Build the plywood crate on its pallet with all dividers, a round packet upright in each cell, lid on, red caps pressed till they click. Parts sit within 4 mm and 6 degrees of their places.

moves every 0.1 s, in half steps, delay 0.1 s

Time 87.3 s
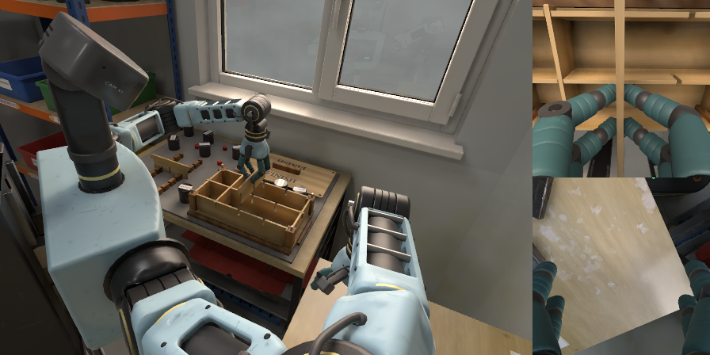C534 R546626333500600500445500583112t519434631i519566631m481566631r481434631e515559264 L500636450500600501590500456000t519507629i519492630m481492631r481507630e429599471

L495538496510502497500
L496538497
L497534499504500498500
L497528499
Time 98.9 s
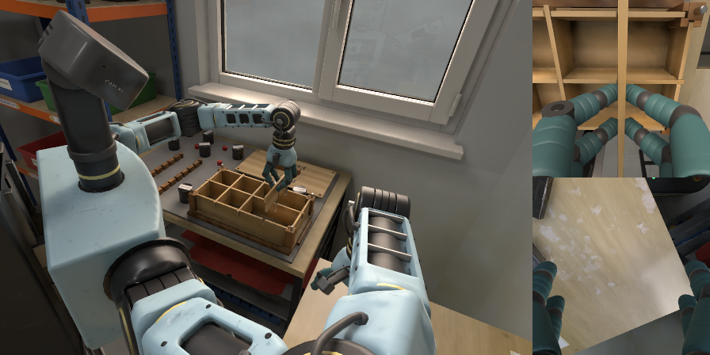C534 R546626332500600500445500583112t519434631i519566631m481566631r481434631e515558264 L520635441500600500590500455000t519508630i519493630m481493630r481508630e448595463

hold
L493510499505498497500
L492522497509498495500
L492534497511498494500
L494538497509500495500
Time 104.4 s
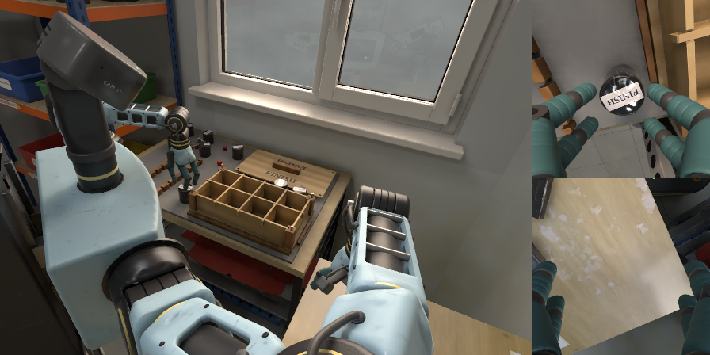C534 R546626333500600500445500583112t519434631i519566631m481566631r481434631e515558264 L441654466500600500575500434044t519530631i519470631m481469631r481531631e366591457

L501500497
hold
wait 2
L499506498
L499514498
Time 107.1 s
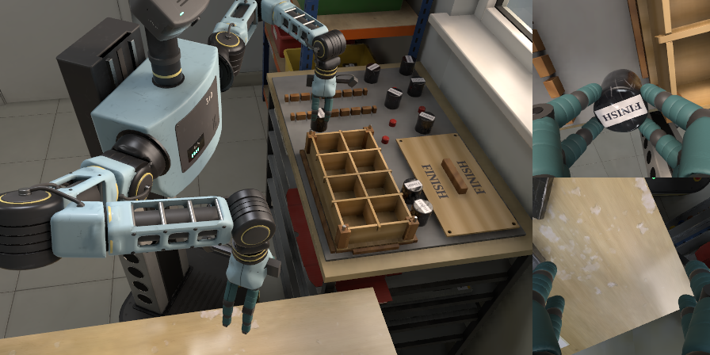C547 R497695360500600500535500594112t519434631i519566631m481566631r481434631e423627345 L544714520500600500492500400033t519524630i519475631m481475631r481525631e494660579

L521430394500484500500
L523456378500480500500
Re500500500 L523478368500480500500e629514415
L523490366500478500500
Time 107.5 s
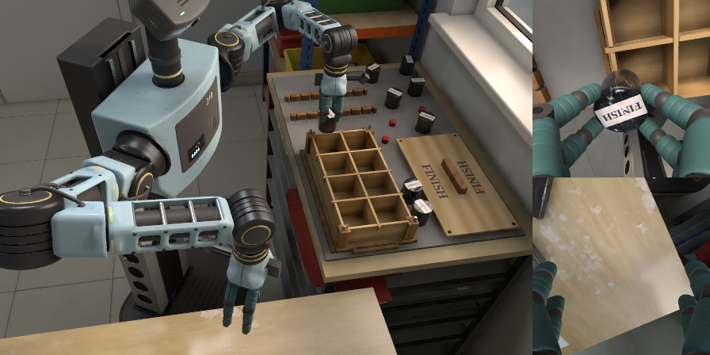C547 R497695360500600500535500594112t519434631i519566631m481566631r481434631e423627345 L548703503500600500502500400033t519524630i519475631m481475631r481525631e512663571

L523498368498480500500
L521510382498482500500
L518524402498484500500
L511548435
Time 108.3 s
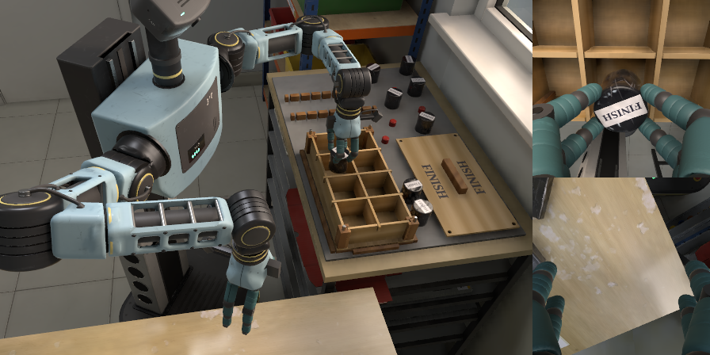C547 R497695360500600500535500594112t519434631i519566631m481566631r481434631e423627345 L554714475500600500517500401033t519524630i519475631m481475631r481525631e535669548

L497560504
L498542502
L498528502
hold
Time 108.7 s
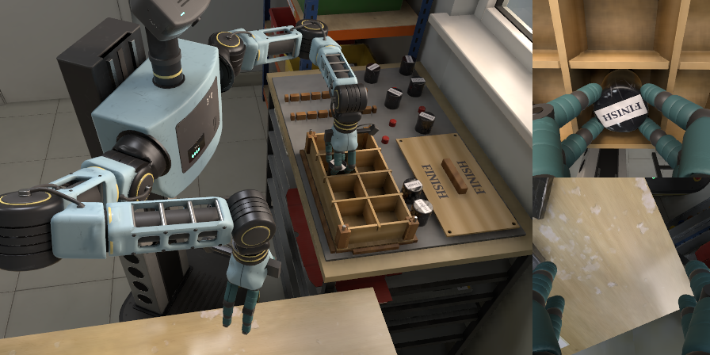C547 R497695360500600500535500594112t519434631i519566631m481566631r481434631e423627345 L554724475500600500516500401033t519524630i519475631m481475631r481525631e534673549

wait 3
L500502500t500495499i500508498m500508498r500492498
Lt500501500i500501500m500500501r500501500
Lt500502500i500498500m500498500r500502500
Lt500504500i500496500m500496500r500505500
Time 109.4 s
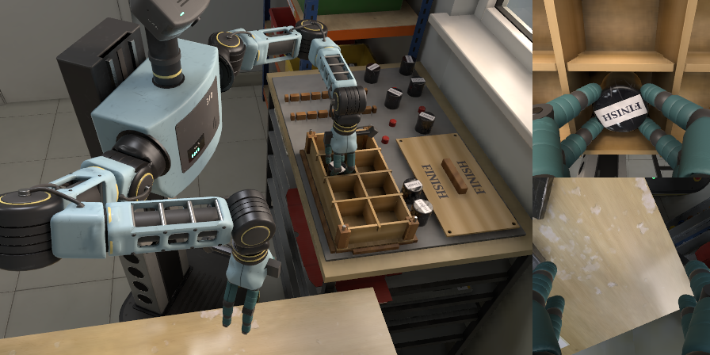C547 R497695360500600500535500594112t519434631i519566631m481566631r481434631e423627345 L553726475500600500516500401034t519524630i519475631m481475631r481525631e534673549

L500500502t500504500
L498500502m500496500
L498500502t500504500i500496500m500496500r500504500
L498496500m500495500r500504500
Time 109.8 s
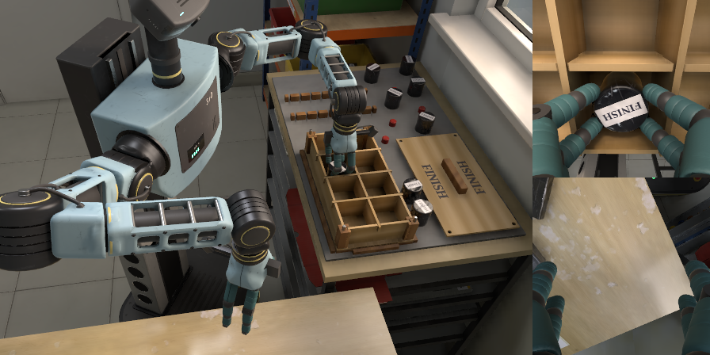C547 R497695360500600500535500594112t519434631i519566631m481566631r481434631e423627345 L554725475500600500516500401037t519527630i519473631m481474631r481527630e534673549

L498484500i500496500m500495500r500505500
L498466500t500504500i500495500m500495500
L498434502t500503501i500497500m500495500r500504501
L498412502t500500501i500499500m500498500r500501500
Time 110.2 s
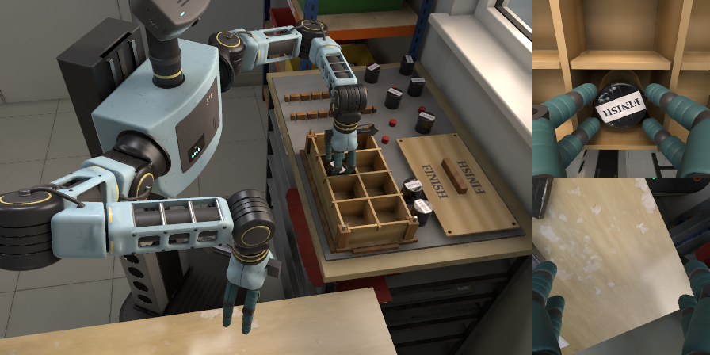C547 R497695360500600500535500594112t519434631i519566631m481566631r481434631e423627345 L554723475500600500517500401044t519530630i519470631m481470631r481530630e534673549

L498414502m500501500r500499500
L498432502t500499500m500501500r500499500
L498460502
L500480500t500501500
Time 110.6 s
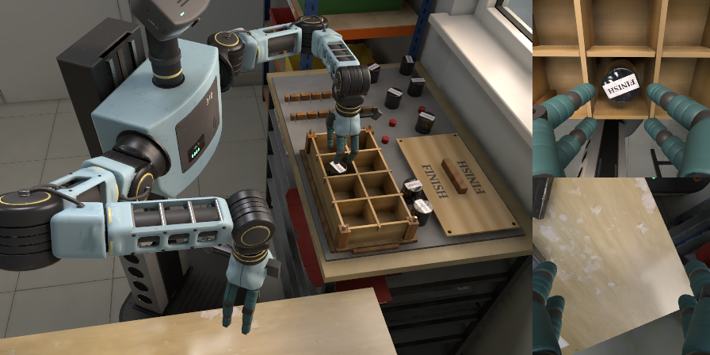C547 R497695360500600500535500594112t519434631i519566631m481566631r481434631e423627345 L553710475501600500516500401045t519530631i519469631m481469631r481531631e535669548

hold
hold
hold
B499501498
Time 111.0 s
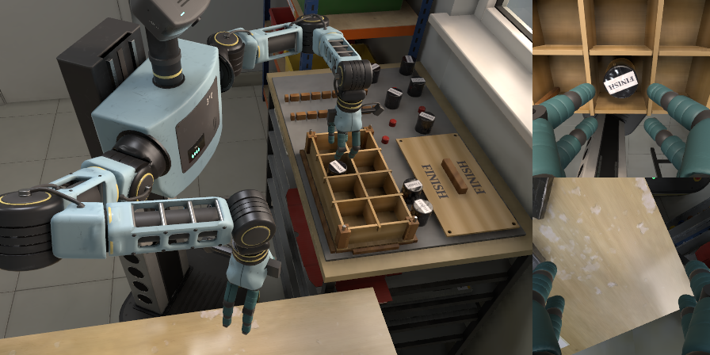C547 R497695360500600500535500594112t519434631i519566631m481566631r481434631e423627345 L554708475500600500516500401046t519531631i519469631m481469631r481531631e535668548

B495506490
B489513479
B483521467
B477528457
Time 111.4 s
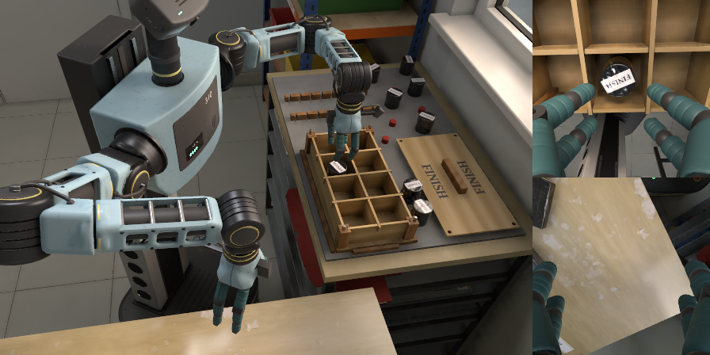C547 R491695361499600500539500592112t519434631i519566631m481566631r481434631e418628348 L553708474500600500512500401046t519531631i519469631m481469631r481531631e536668548

B472535447
B469540439
B466545432
B464548427
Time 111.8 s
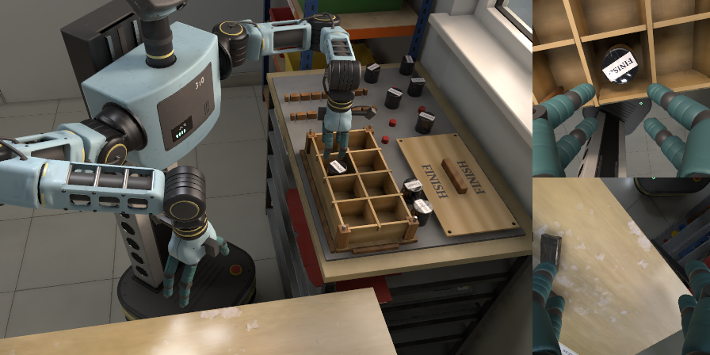C547 R464695376500600500556500583112t519434631i519566631m481566631r481434631e389627379 L546707475500600500493500400046t519531631i519469631m481469631r481531631e546668550

B462551423
B462552422
B462551422
B463549425
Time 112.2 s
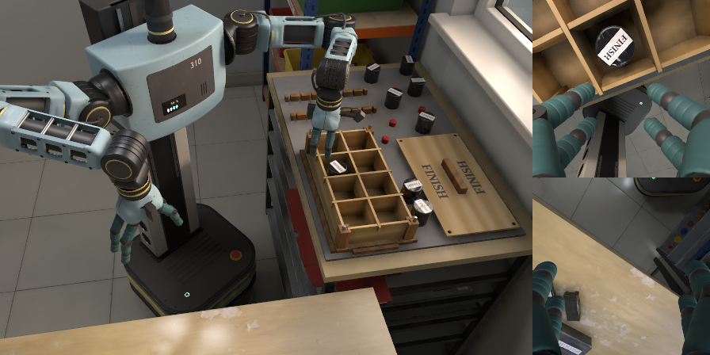C547 R440695396500600500572500570112t519434631i519566631m481566631r481434631e370627409 L541707476500600500473500404046t519531631i519469631m481469631r481531631e554668550

B464547428
B467544434
B470539441
B474532450
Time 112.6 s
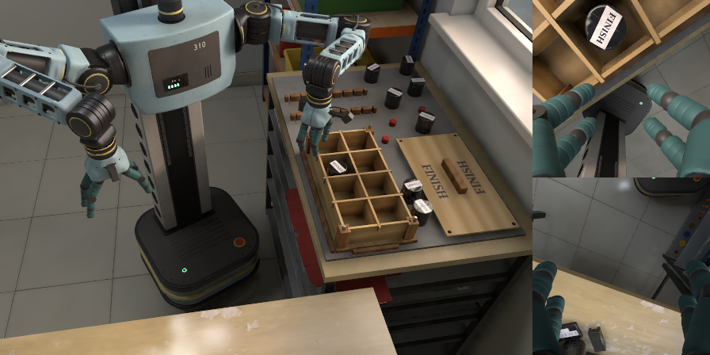C547 R419695425500600500586500551112t519434631i519566631m481566631r481434631e352627459 L535707479500600500451500413046t519531631i519469631m481469631r481531631e566668547

B479525459
B485519470
B491512482
hold
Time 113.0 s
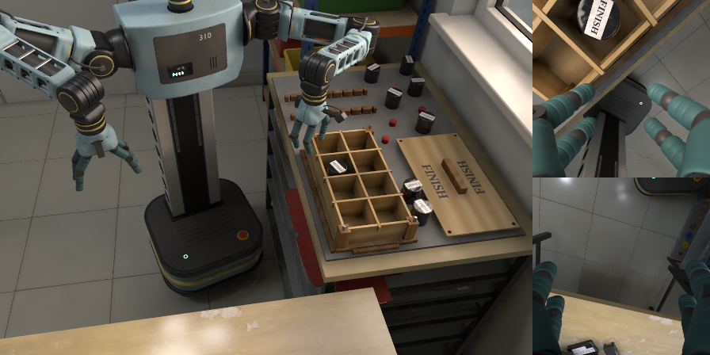C547 R412695437500600500590500543112t519434631i519566631m481566631r481434631e348627476 L533707481500600500444500417046t519531631i519469631m481469631r481531631e569668546

hold
hold
hold
hold
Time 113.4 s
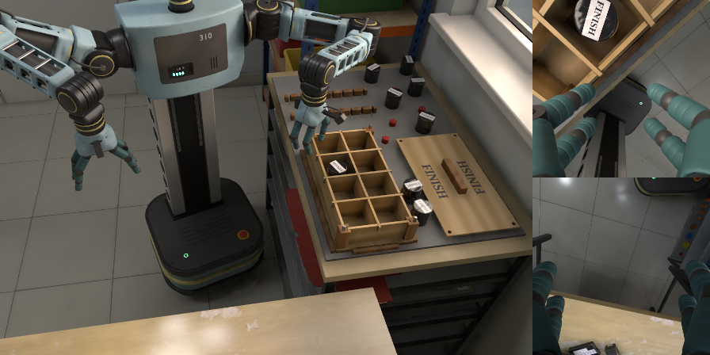C547 R412695437500600501590500543112t519434631i519566631m481566631r481434631e348627478 L533708480500600500443500418046t519531631i519469631m481469631r481531631e570668546

hold
hold
hold
L502500502
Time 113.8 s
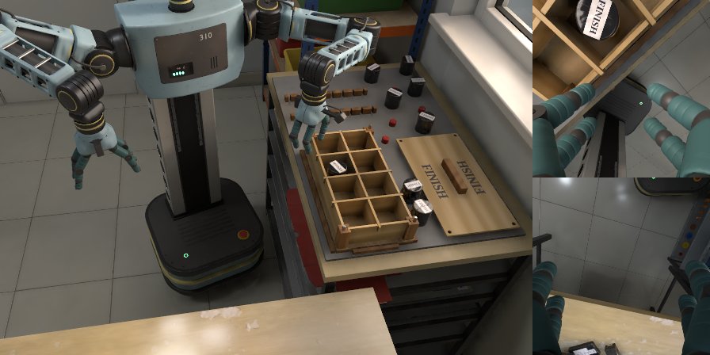C547 R412695437500600500590500543112t519434631i519566631m481566631r481434631e348627478 L533708481500600500443500418046t519531631i519469631m481469631r481531631e570668546

L512500512500494500500
L529502524500486500500
L555504542500472500500
L577508557500462500500
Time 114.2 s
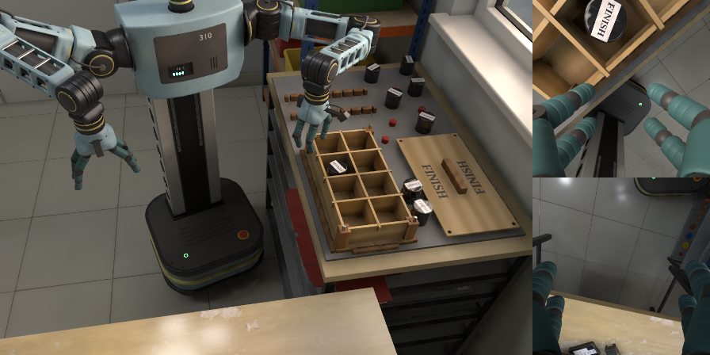C547 R412695437500600500590500543112t519434631i519566631m481566631r481434631e348627478 L535708483500600500447500415046t519531631i519469631m481469631r481531631e570668548

L591510569500454500500
L595510574500452500500
L594510576500450500500
L592510578502450498500
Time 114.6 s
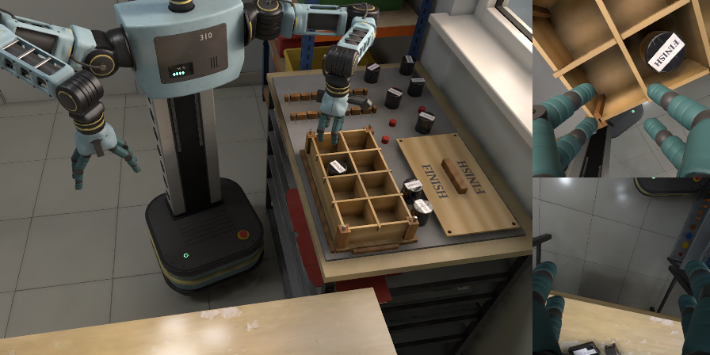C547 R412695437500600500590500543112t519434631i519566631m481566631r481434631e348628478 L550710493500600499470499404046t519531631i519469631m481469631r481531631e572667564

L592508578502450498500
L592508580502452498500
L590508579500452498500
L588510581500452498500
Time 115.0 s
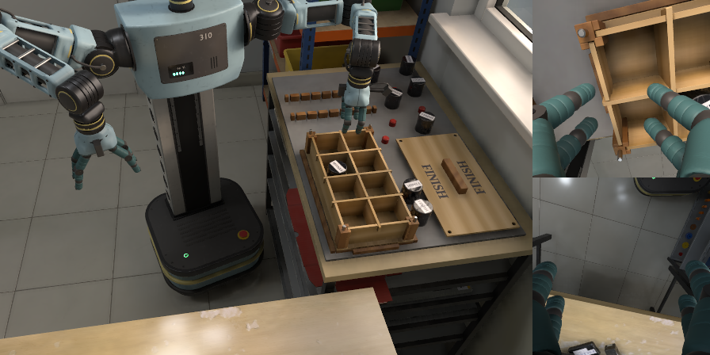C547 R412695437500600500590500543112t519434631i519566631m481566631r481434631e348627478 L566711506500600500499500400046t519531631i519469631m481469631r481531631e569664580

L587510583500450498500
L587510585500450500500
L585510585500452500500e470488554
L583508586500452500500e471494548
